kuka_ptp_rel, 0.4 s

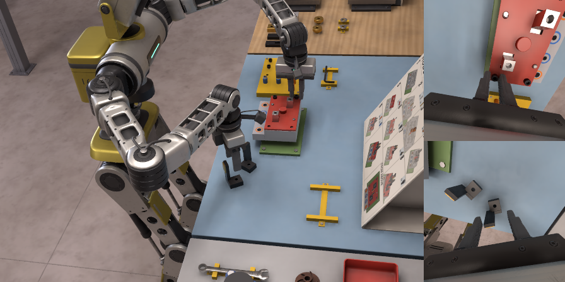R joints 87 56 -89 125 -92 90 39, 355 -195 970, 0 0 -100, 51 -86 0, 50. L joints 102 25 -109 85 -78 77 145, 493 107 972, 0 0 -100, -100 4 0, 18. Torso joints 437. Base. Camera 670 -1291 2017, -24 72 -65, 97 22 -12

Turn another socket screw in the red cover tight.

R: PTP_REL {A1 0.01, A2 -0.09, A3 -0.01, A4 -0.06, A5 0.01, A6 0.02, A7 0.03}
L: PTP_REL {A1 0.06, A2 0.12, A3 -0.20, A4 0.12, A5 0.10, A6 -0.28, A7 6.09}
L: GRIP(0.0)
